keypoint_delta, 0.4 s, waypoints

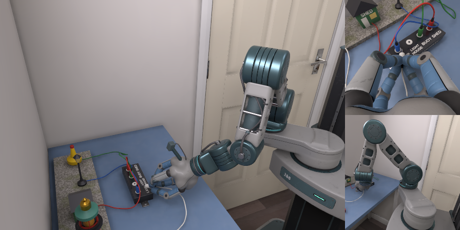R -49 638 684, -78 60 18, 59 60 55, 5, tips 0 -10 156, 10 0 157, 0 13 158, -15 0 158. Camera 699, 1 48 87, 100 -1 0

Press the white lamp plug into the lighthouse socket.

R493463522519524499518523473t500505498i489500494m500487493r514500494
